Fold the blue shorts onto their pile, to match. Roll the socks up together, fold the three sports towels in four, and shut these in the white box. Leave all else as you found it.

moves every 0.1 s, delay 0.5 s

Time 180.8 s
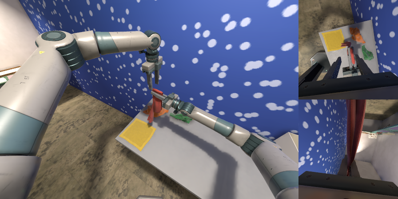C540 R505608399421495562438499421007e620611299 L506590388511598515560482578069e423523338 E503540

L487496485514501488500
L490497487513501489500
L492499488513500490500
L493502490513500490500
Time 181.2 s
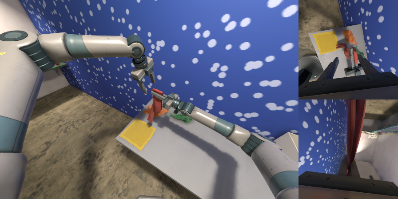C540 R505608400421495562438499421007e620611299 L498588382528589537554454570090e401523332 E503540

L494504490514500489503
L494508490514500489500
L495509490514500489500
L495511491514500489500
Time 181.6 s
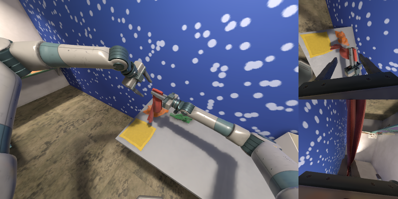C540 R505608400421495562438499421007e620611300 L495587378538578549548438562090e387528326 E503540

L495512491515500489503
L495513491515501489500
L495514491515501489500
L495514492514500489500
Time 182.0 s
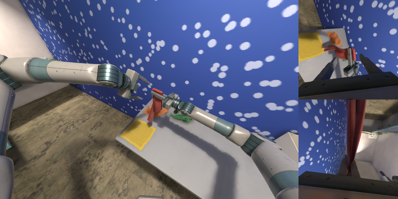C540 R505608400421495562438499421007e620611300 L493590375547563562538422550093e377539323 E503540

L496514492513500489500
L496513492513500490500
L496513492512500491503
L496512492511500492500e493540481
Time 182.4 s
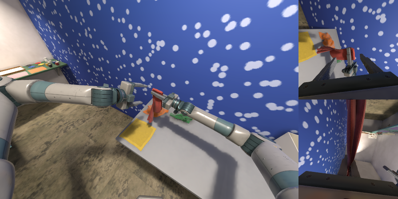C540 R505608400421495562438499421007e620611300 L491595372555544571527410534096e370557318 E503540

L497511493510500492503e495536482
L497509494509500493500e496530484
L498507495508500494500e497526486
L498504496
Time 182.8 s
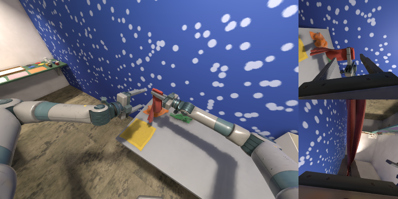C540 R505608400421495562438499421007e620611300 L489600370559525576515403520097e365576311 E503540

hold
hold
L501499499501500500500
hold
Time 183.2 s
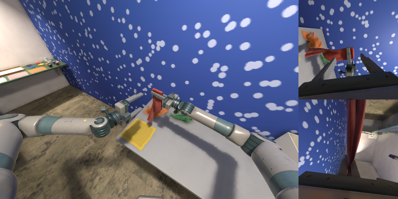C540 R505608400421495562438499421007e620611300 L488604368561511578506401509100e363587305 E503540

hold
R500498498487499511500
R500498498473498522500
R500499498463498529500
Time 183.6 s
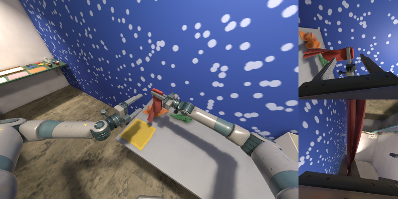C540 R505608400421495562438499421007e620611300 L488605368561509579505400507100e363589304 E503540

R500499499461498530500
R500499499461497531500
R500498499461497531500
R501499499461497531500
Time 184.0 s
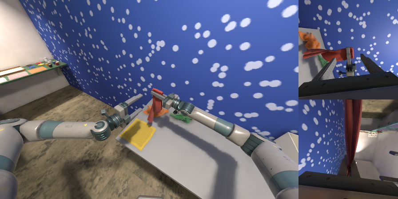C540 R505608400421495562440481422007e620611300 L488605368561508579505400506100e363589304 E503540

R500499498460497530500
R500499498461498530500
R500498498461498530500e499500501
R499499497461498531500e499498503
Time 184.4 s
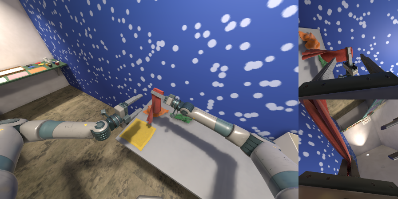C540 R505608400421495562465422448007e620611300 L488605368561508579505400506100e363589304 E503540

R500497498461498531500e498502501
R499499497461497531500e497504498
R499498497461497531500
R499497497460497532500
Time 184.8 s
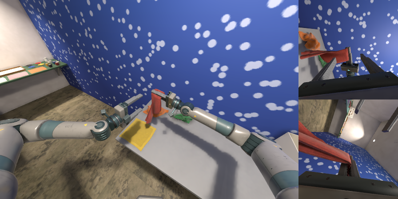C540 R505608400421495562501400493007e620612299 L488605368561508579505400506100e363589304 E503540

R499497498459497532500
R500498498460498531500
R500498498461498530500
R500499498461498530500
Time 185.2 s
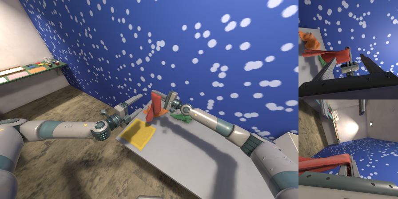C540 R505608400422495562532412534007e620612299 L488605368561508579505400506100e363589304 E503540

R500499498461497531500
R500498499461497531500
R500499499461497531500
R500498499461498530500
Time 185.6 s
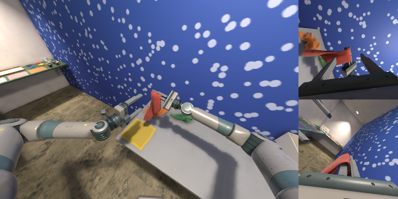C540 R505608400422495562558458570007e621610300 L488605368561508579505400506100e363589304 E503540

R500499498461498530500
R501499498461498531500
R501499498461498531500
R500499499461497531500
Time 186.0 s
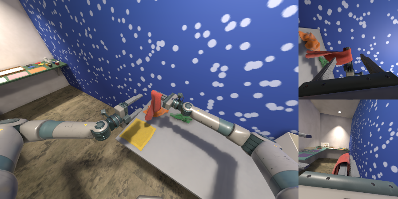C540 R505608400421495561558527577007e620611300 L488605368561508579505400506100e363589304 E503540

R500498499461497530500
R500499499461497530500
R501499499463498529500
R500499499475499520500
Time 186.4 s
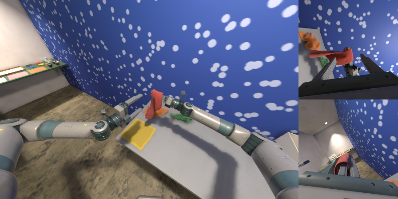C540 R505608400422495562536578551007e621611300 L488605368561508579505400506100e363589304 E503540

hold
R500498498497500502500
hold
R501499499500500500500
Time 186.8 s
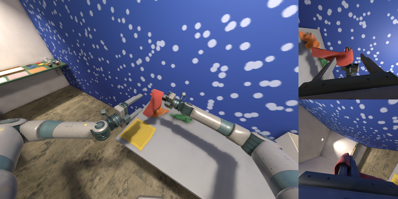C540 R505608400421495562504599513007e621611300 L488605368561508579505400506100e363589304 E503540

hold
hold
hold
R500499498
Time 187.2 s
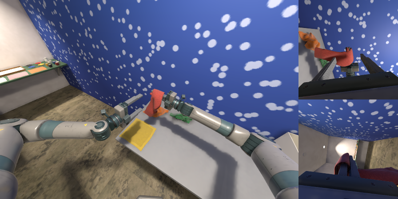C540 R505608400422495562496600503007e621611300 L488605368561508579505400506100e363589304 E503540

hold
hold
hold
hold
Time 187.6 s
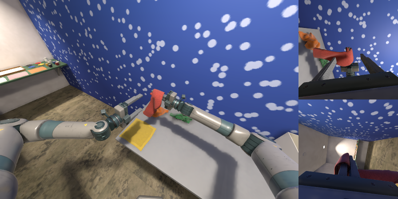C540 R505608400422495562496600503007e620611300 L488605368561508579505400506100e363589304 E503540

hold
hold
hold
hold
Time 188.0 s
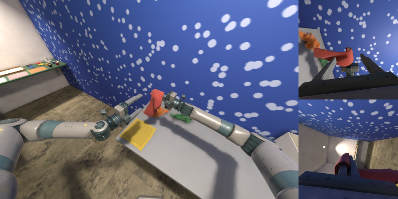C540 R505608400422495562496600503007e620611300 L488605368561508579505400506100e363589304 E503540

hold
hold
hold
hold
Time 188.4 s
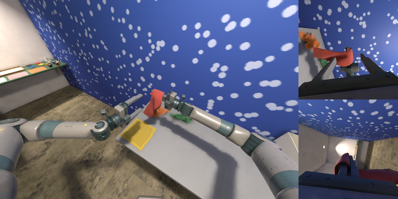C540 R505608400422495562496600503007e620611300 L488605368561508579505400506100e363589304 E503540

hold
hold
hold
hold
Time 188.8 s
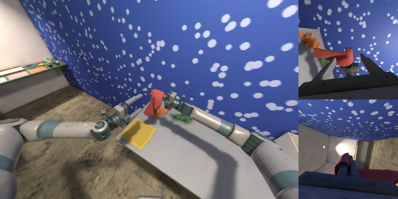C540 R505608400422495562496600503007e620611300 L488605368561508579505400506100e363589304 E503540

hold
hold
hold
hold
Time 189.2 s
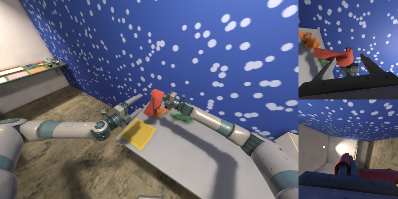C540 R505608400422495562496600503007e620611300 L488605368561508579505400506100e363589304 E503540

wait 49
R498493496496499505500
R496486494492498511500
R495482492489498514500
R495481491489498515500
R496481492489498515500
R497482492489497515500
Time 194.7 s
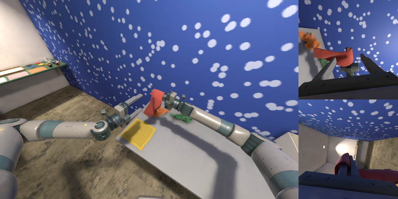C540 R505608400422495562495600502007e620611300 L488605368561508579505400506100e363589304 E503540

R498481492489497515500
R498481492489496515500
R498481491489496515500
R498482491489496515500
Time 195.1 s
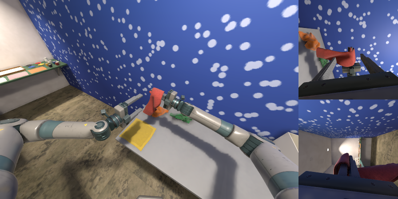C540 R503602397421490561479597490007e619614299 L488605368561508579505400506100e363589304 E503540

R499482491489497514500
R500481492489496514500
R501481492489496514500
R501482492489496515500
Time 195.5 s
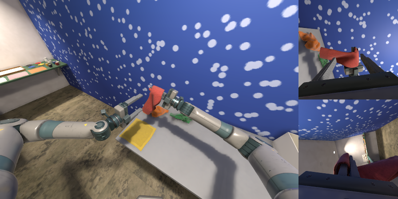C540 R502595395421483559461588473007e618616298 L488605368561508579505400506100e363589304 E503540

R501482492489496515500
R502482491489495514500
R502481491490495514500
R503482491490495514500
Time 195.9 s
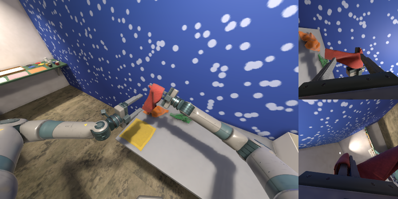C540 R502589392422478559449577462007e617618297 L488605368561508579505400506100e363589304 E503540

R503482492490495514500
R504482492490495514500
R504482491490494514500
R505483491489494514500
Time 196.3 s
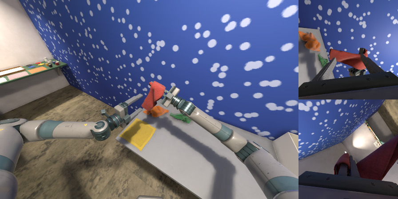C540 R502583390423472558439561449006e616621295 L488605368561508579505400506100e363589304 E503540

R506482491490494514500
R506483492490494514500
R506483492490494514500
R507483492490494514500
